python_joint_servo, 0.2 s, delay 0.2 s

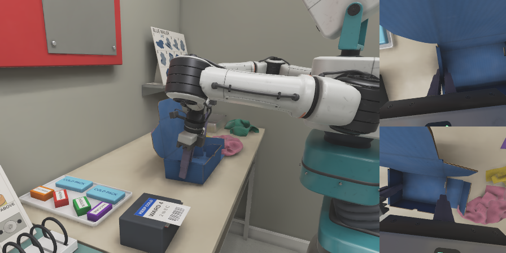R joints 98 24 -98 74 -79 84 -139, 546 -110 125, -1 8 -100, 15 -99 -8, 0. L joints 98 25 -112 97 -95 69 -98, 502 105 34, 17 2 -98, 16 -99 0, 10. Torso joints 380. Base. Camera 74 784 429, 50 -83 -27, -85 -52 3
right.servo_j([1.708, 0.414, -1.704, 1.298, -1.371, 1.472, -2.426])
right.gripper.move(0.000)
left.servo_j([1.705, 0.441, -1.953, 1.685, -1.666, 1.202, -1.714])
left.gripper.move(0.010)
torso.move(0.380)
base.move(0.000, 0.000, 0.000)

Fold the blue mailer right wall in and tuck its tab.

right.servo_j([1.647, 0.655, -1.672, 1.260, -1.353, 1.471, -2.704])
right.gripper.move(0.004)
left.servo_j([1.702, 0.438, -1.953, 1.677, -1.663, 1.204, -1.719])
left.gripper.move(0.007)
